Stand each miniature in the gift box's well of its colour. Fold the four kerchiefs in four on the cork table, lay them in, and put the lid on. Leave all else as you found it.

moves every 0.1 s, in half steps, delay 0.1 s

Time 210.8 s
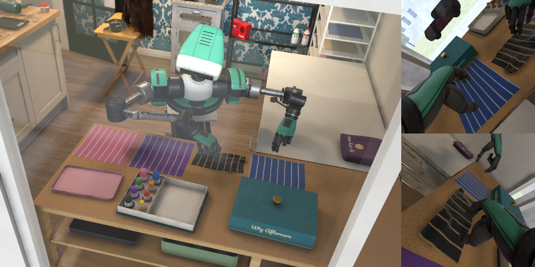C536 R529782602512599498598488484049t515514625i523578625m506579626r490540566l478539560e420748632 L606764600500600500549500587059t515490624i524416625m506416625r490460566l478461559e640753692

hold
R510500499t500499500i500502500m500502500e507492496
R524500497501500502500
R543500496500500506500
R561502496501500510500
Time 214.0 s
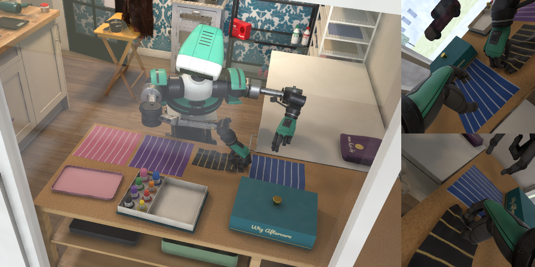C536 R565793599494600501599506484025t515528624i524569625m506568624r490540564l479539558e461745621 L606764600500600500549500587059t515490624i524416625m506416625r490460566l478461559e640753692

R494498502t500504499m500497500r500500497
R494498502i500498500r500500497l500500498
R494500502t500503499i500498500m500498500r500500497l500500498
R494500502t500501500l500500498
Rt500499501m500500501r500501498l500501498
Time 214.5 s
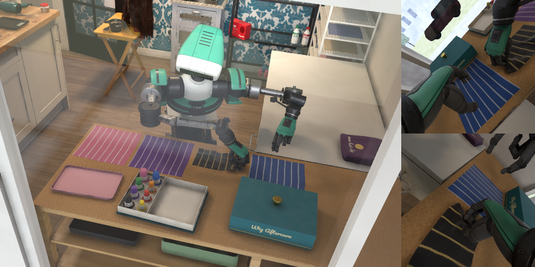C536 R563793599494600501599506484013t516536622i524564624m506563624r490540560l479539554e460745621 L606764600500600500549500587059t515490624i524416625m506416625r490460566l478461559e640754692

Rt499497502i500500501
Rt499497501r499502500l500501500
Rr499501502l500500502
Rr500500503l500500503
Rt500503500i500498500m500498500
R498500501t501508498i500496499m500496499l501500500
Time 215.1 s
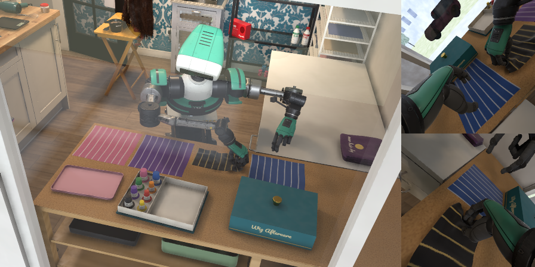C536 R563793599494600501599506484015t515533623i523563625m506563625r490541560l478540555e459745621 L606764600500600500549500587059t515490624i524416625m506416625r490460566l478461559e640753692

Rt501510497i499495498m500495498r500501498l500501498
R496500501t501508497i499495498m500495498
Rm500497499r500501497l500501498
R496498501t500502500r500501497l500501498
Ri500499500l500501498
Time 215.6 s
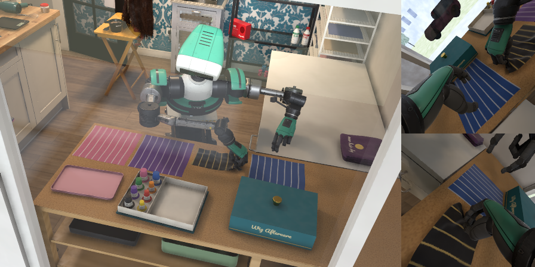C536 R562793599494600501599506484000t516543621i523558623m506557623r490542559l478541553e459745621 L606764600500600500549500587059t515490624i524416625m506416625r490460566l478461559e640754692

Rt500502500
Ri500498500m500498500
Rt500503499
Rr499501499
Ri500498500m500498500
hold
Rt500504499i500497499
Rm500498499
hold
R502496501m500497499
R504490501t500504499
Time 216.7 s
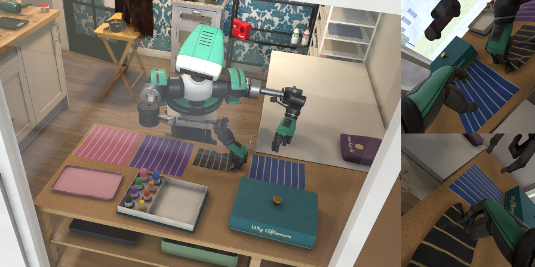C536 R562793599494600501599506484000t516543622i523556624m506556624r490543556l478542551e459745621 L606764600500600500549500587059t515490624i524416625m506416625r490460566l478461559e640754692

R502482499499500496500
R500478500498500494500i499497500
R496474501500500492500t500505499
R494472502499500490500t500505498i499496499
R492472502499500490500t500506498m499496499
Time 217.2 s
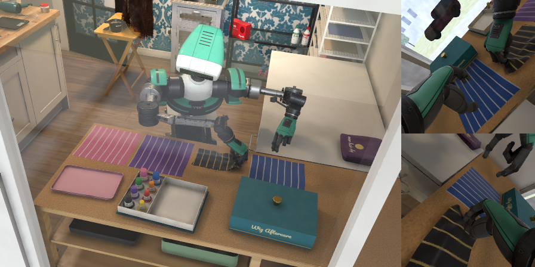C536 R562789599497600500599503484000t516543622i523556625m507555624r490543556l478542551e458744621 L606764600500600500549500587059t515490624i524416625m506416625r490460566l478461559e640754692

R490476503497500490500i500495499
R494484502
hold
Rt500507497m500496498
hold
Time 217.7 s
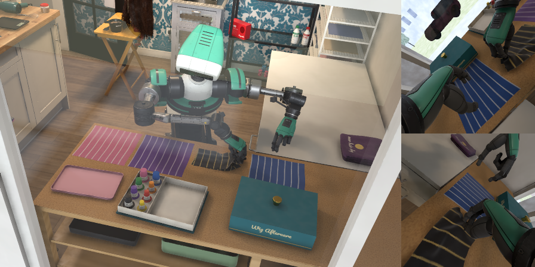C536 R561784599504600499599496484000t516543622i524555625m506554624r490543556l478542551e453744621 L606764600500600500549500587059t515490624i524416625m506416625r490460566l478461559e640754692

hold
hold
R495484504500502494500e484492502
R489470505498502486500e470490504
R479460506497502482500
R474462509497502482500
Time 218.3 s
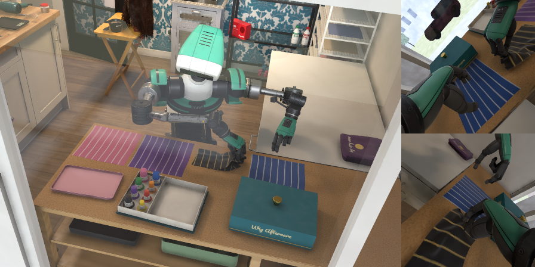C536 R560780600509600498598491483000t516543622i524555625m506554624r490543556l478542551e450743622 L606764600500600500549500587059t515490624i524416625m506416625r490460566l478461559e640754692

R467468509497504482500
R463470510497504480500
R456474512497504480500t500507498
R450478514497504480500
R446486513496504478500
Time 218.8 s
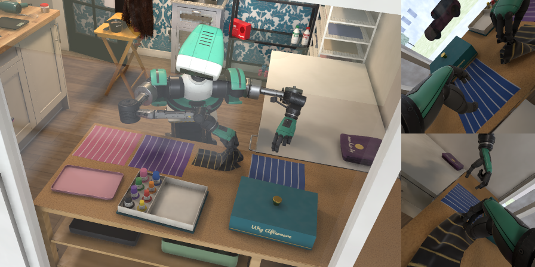C536 R552773602525597494595474481000t516543622i524555625m506554624r490543556l478542551e436744625 L606764600500600500549500587059t515490624i524416625m506416625r490460566l478461559e640753692

R441492512496504478500i499495498
R439500513497502480500t500507497e421520543
R440504515497502480500
R440512517497504480500
R442516516496504478500
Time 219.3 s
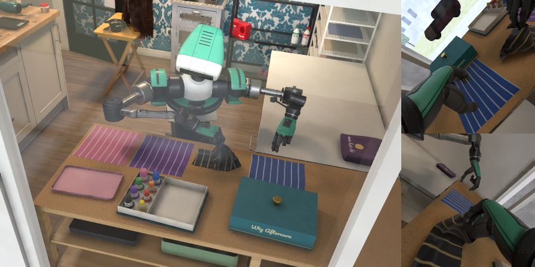C536 R537771605542590489588456479000t516543622i524555625m506554624r490543556l478542551e416750635 L606764600500600500549500587059t515490624i524416625m506416625r490460566l478461559e640753692

R444524514496504478500
R447530513495504481500
R454536513497502488500
R461538511498502494500
R469540509501502498500
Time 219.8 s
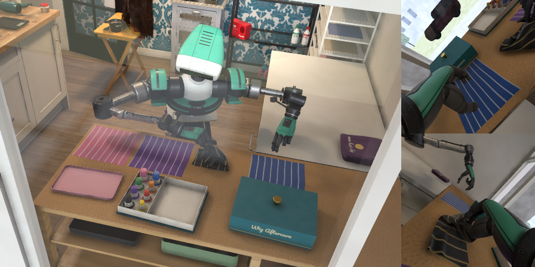C536 R525778608555582485579443479000t516543622i524555625m506554624r490543556l478542551e401756649 L606764600500600500549500587059t515490624i524416625m506416625r490460566l478461559e640753692

R474540509502504499500
R479538508
R487534506
R493528504501502502500
R495520504
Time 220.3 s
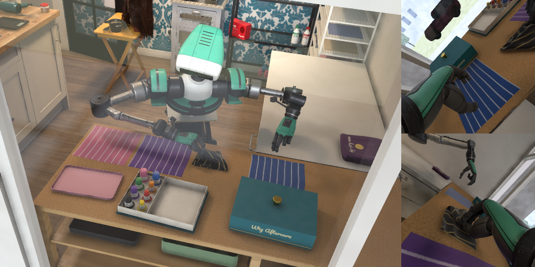C536 R519788610555582484578442477000t516543622i524555625m506554624r490543556l478542551e397759656 L606764600500600500549500587059t515490624i524416625m506416625r490460566l478461559e640753692

R496510501
R498504501
hold
hold
R500478500
R499456498500498500500
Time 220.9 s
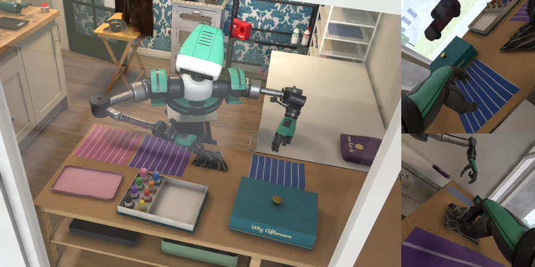C536 R519790610555582484579443476000t516543622i524555625m506554624r490543556l478542551e396759657 L606764600500600500549500587059t515490624i524416625m506416625r490460566l478461559e640753692

R507442496498496499500
R519444495498496501500
R531446493502496506500e524480460
R539448489503498512500
R548450487504498515500
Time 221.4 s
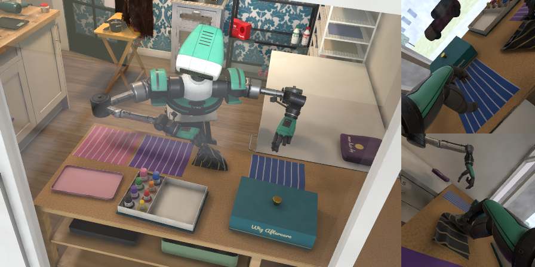C536 R522778609554583485580444478000t516543622i524555625m506554624r490543556l478542551e399756653 L606764600500600500549500587059t515490624i524416625m506416625r490460566l478461559e640753692

R554454487505496517500
R559462488505496519500
R563470487504496522500
R567478486504496522500e579462441
R569488485503496520500e583462448
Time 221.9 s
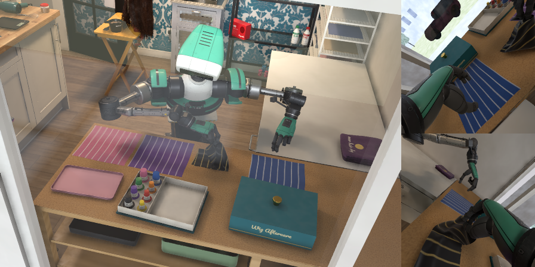C536 R535768606540591490588458478000t516543622i524555625m506554624r490543556l478542551e414750637 L606764600500600500549500587059t515490624i524416625m506416625r490460566l478461559e640754692

R569498485503498520500
R569506487503498520500
R565514488503498520500
R561522487503496520500
R554528487503496518500
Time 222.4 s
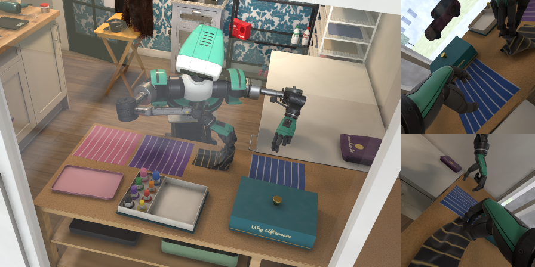C536 R552768603524597495595476480000t516543622i524555625m506554624r490543556l478542551e435742625 L606764600500600500549500587059t515490624i524416625m506416625r490460566l478461559e640754692

R551534490503496518500
R543538492503498518500e566494490
R539540491502498516500e560496494
R533542491502498514500e553502496
R527542493502498514500e549504499
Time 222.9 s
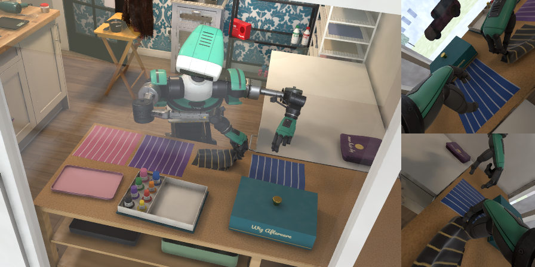C536 R563777600508600499598492482000t516543622i524555625m506554624r490543556l478542551e453741622 L606764600500600501549500587059t515490624i524416625m506416625r490460566l478461559e640754692

R520544497500498515500
R516536498499498513500
R508526498500498508500
hold
hold
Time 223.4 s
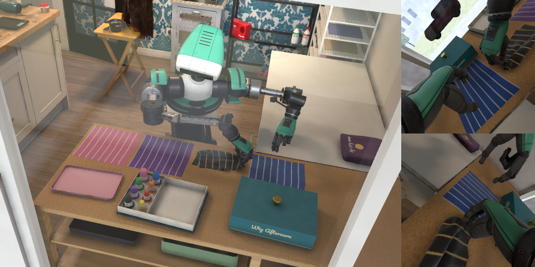C536 R568787599496600500599504484000t516543622i524555625m506554624r490543556l478542551e464743621 L606764600500600500549500587059t515490624i524416625m506416625r490460566l478461559e640753692

hold
hold
hold
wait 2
R501504502
R501510502
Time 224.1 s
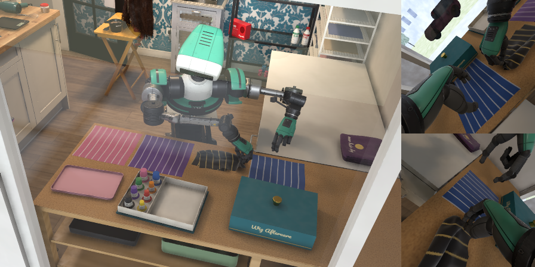C536 R568787599497600500599503484000t516543622i524555625m506554624r490543556l478542551e463743621 L606764600500600500549500587059t515490624i524416625m506416625r490460566l478461559e640753692

R500514500
R500514500
hold
hold
hold
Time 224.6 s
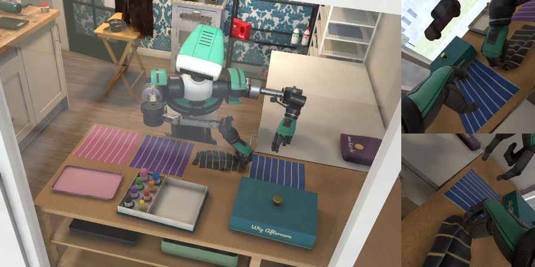C536 R568790599497600500599503484000t516543622i524555625m506554624r490543556l478542551e463744621 L606764600500600500549500587059t515490624i524416625m506416625r490460566l478461559e640753692

hold
R500500500t500507498
Rt500501500i499501500m500501500r500499501l501499501
Rt499486502i500512501m501513502r500499504l501497503
Rt499476502i500517500m500519501r501496507l501498507
Rt499476501i500518500m500519500r500498508l500499504
Rm500511500r500499505l500500502
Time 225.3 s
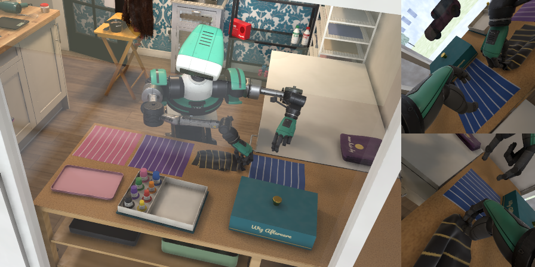C536 R568790599497600500599503484019t515531624i524565626m506565625r490541560l479539555e464744621 L606764600500600500549500587059t515490624i524416625m506416625r490460566l478461559e640753692

Rt500494500i500506500m500505500r500501503l500500502
Ri500502500r500500502l501499502
Rr500500501l500500502
Rl500500501
hold
R502498499
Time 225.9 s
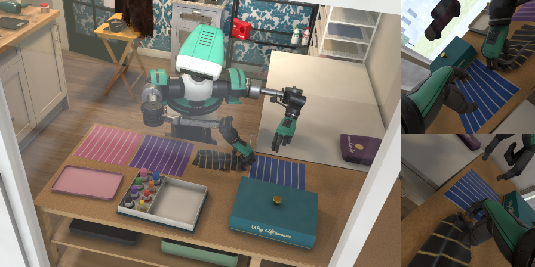C536 R568790599497600500599503484045t515517625i524577625m506577625r490540566l478539559e464744621 L606764600500600500549500587059t515490624i524416625m506416625r490460566l478461559e640753692

hold
R502500501
R502500501
hold
R502498499
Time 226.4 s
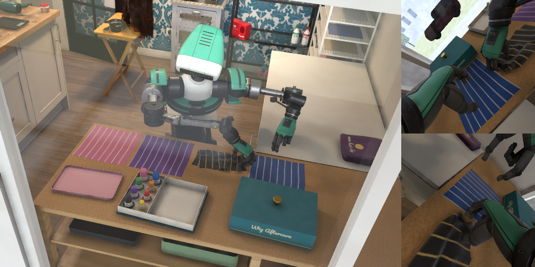C536 R569790599497600500599503484045t515517625i524577625m506577625r490540566l478539559e464744621 L606764600500600500549500587059t515490624i524416625m506416625r490460566l478461559e640753692

R502490499
R502480499
R500466500
R496460501
R496470501
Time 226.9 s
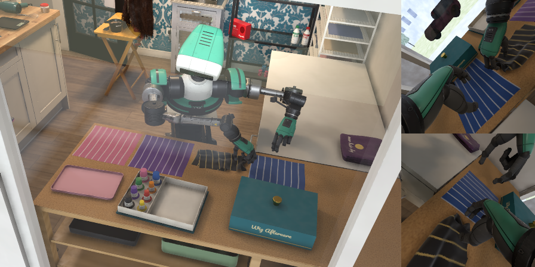C536 R569785599497600500599503484045t515517625i524577625m506577625r490540566l478539559e465743621 L606764600500600500549500587059t515490624i524416625m506416625r490460566l478461559e640753692

hold
hold
hold
R488496503500508500500 L494502502500498500500t500495500i500505500m500505500
R475494507500516500500e465482501 L487506504500496500500
R460490511499524498500e453472503 L478510504500494500500t500495500i500505500m500505500
